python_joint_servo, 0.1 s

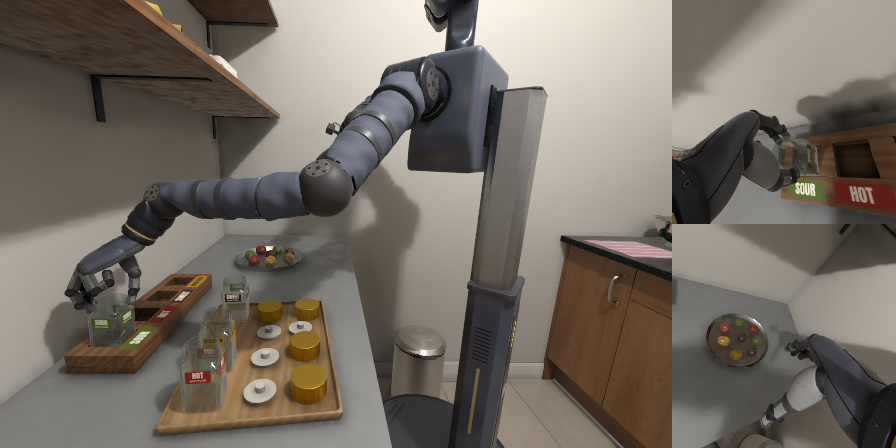R joints 104 3 -109 113 60 -82 116, 434 73 305, 0 0 -100, 100 0 0, 96, tips 15 -12 123, 21 106 124, 4 106 125, -13 107 122, -28 104 102. L joints -3 52 14 71 22 -59 51, 413 723 116, 1 3 -100, -42 -91 -3, 46, tips 15 -16 124, 24 -76 125, 6 -77 125, -10 -43 56, -22 -42 51. Torso joints 882. Base. Camera -249 866 395, 61 -76 -22, -78 -63 2
right.servo_j([1.812, 0.056, -1.909, 1.978, 1.053, -1.426, 2.030])
right.gripper.move(0.096)
right.move_thumb(0.015, -0.012, 0.123)
right.move_index(0.021, 0.106, 0.124)
right.move_middle(0.004, 0.106, 0.125)
right.move_ring(-0.013, 0.107, 0.122)
right.move_little(-0.028, 0.104, 0.102)
left.servo_j([-0.054, 0.911, 0.243, 1.232, 0.381, -1.021, 0.889])
left.gripper.move(0.046)
left.move_thumb(0.015, -0.016, 0.124)
left.move_index(0.024, -0.076, 0.125)
left.move_middle(0.006, -0.077, 0.125)
left.move_ring(-0.010, -0.043, 0.056)
left.move_little(-0.022, -0.042, 0.051)
torso.move(0.882)
base.move(0.000, 0.000, 0.000)

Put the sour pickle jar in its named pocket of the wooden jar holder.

right.servo_j([1.812, 0.056, -1.908, 1.976, 1.053, -1.426, 2.029])
left.servo_j([-0.019, 0.916, 0.231, 1.170, 0.426, -1.004, 0.844])
left.gripper.move(0.031)
left.move_thumb(0.018, -0.048, 0.116)
left.move_index(0.022, -0.060, 0.122)
left.move_middle(0.006, -0.060, 0.121)
left.move_ring(-0.011, -0.042, 0.056)
left.move_little(-0.021, -0.041, 0.051)
